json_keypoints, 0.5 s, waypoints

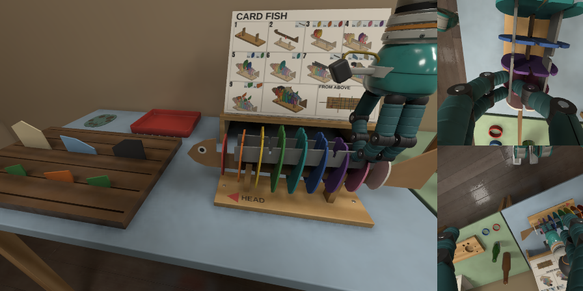R 316 -196 485, 0 0 -100, 0 100 0, 126, tips 0 -75 146, 12 74 147, -12 74 147. L 502 -26 129, -5 -4 -100, 92 38 -6, 3, tips 0 11 145, 12 -9 146, -12 -9 146. Base. Head 32 32. Camera 184 47 284, 72 44 -53, 52 -85 0
{"right": {"points": [315.7, -195.7, 604.7, 316.2, -268.9, 484.8, 316.3, -122.8, 484.6], "thumb": [0.0, -74.9, 145.6], "index": [11.5, 73.6, 146.7], "middle": [-11.5, 73.6, 146.7]}, "left": {"points": [508.7, -21.3, 248.5, 512.9, -21.8, 128.0, 492.1, -30.3, 129.5], "thumb": [0.0, 10.7, 145.0], "index": [11.5, -8.8, 146.5], "middle": [-11.5, -9.1, 146.0]}, "base": [0.0, 0.0, 0.000], "head": [0.552, 0.560]}

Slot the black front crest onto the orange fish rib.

{"right": {"points": [316.0, -195.8, 604.5, 316.4, -269.0, 484.6, 316.6, -122.9, 484.4]}, "left": {"points": [508.7, -21.5, 249.6, 516.0, -20.7, 128.9, 489.0, -31.7, 130.8], "thumb": [0.0, 13.2, 145.1], "index": [11.5, -12.6, 146.5], "middle": [-11.5, -12.1, 146.0]}, "base": [0.1, 0.1, 0.000], "head": [0.550, 0.558]}
